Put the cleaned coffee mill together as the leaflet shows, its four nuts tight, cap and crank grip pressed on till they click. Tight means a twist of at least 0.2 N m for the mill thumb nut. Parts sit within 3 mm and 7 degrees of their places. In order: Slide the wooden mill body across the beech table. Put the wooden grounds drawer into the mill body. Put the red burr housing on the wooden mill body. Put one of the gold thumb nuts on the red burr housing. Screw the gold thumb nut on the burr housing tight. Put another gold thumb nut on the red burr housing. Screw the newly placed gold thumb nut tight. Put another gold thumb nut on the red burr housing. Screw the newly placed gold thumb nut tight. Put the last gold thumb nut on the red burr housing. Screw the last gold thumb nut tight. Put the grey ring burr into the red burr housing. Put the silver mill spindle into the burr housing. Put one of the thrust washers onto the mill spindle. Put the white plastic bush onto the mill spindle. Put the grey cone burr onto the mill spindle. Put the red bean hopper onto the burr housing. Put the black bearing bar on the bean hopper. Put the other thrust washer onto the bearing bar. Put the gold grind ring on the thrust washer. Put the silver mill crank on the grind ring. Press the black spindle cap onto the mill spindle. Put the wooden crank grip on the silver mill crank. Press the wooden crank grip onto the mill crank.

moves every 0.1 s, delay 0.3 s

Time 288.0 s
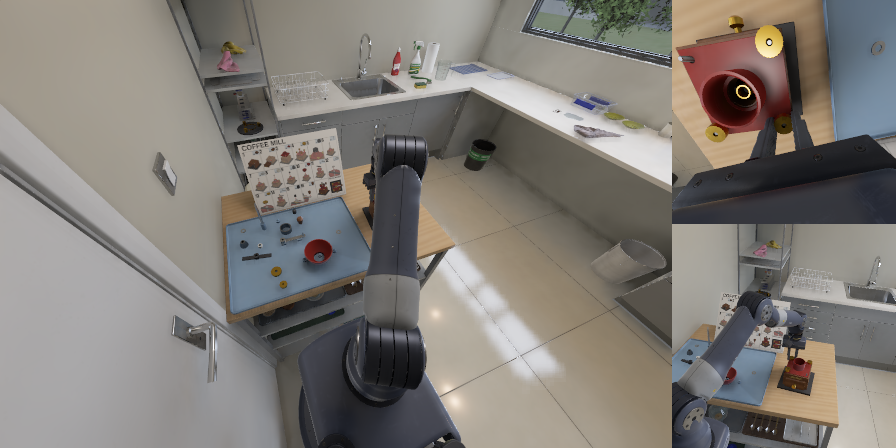C550 R540661420500600500403500478026e533565346

R500499499500448500500
R500499499500448501500
R500499499500447501500
R501499499500448500500
R500499499500447500500
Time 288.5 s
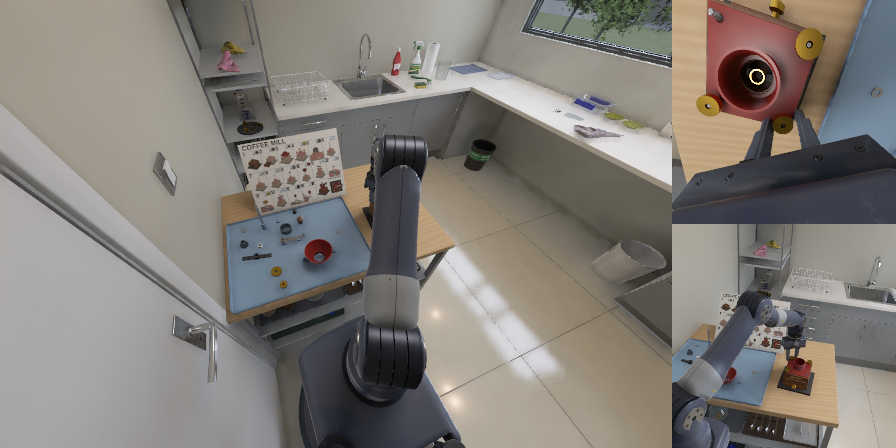C550 R540661420500600500440500420033e533565346

R500499499499449501500
R500499499499448501500
R501500499500448500500
R500499499500448500500
R500499499500447500500
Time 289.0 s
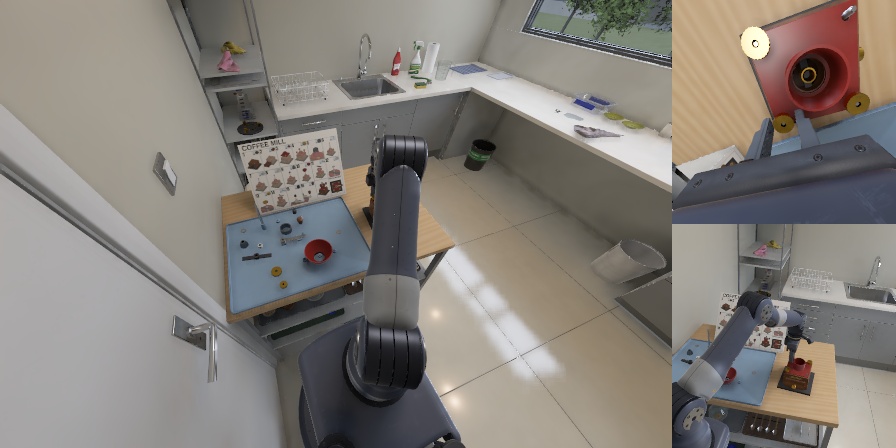C550 R540661420500600499544500410033e533565346

R500499499500449501500
R500499499499448501500
R501499499500448500500
R500500499500448500500
R500499499500449500500
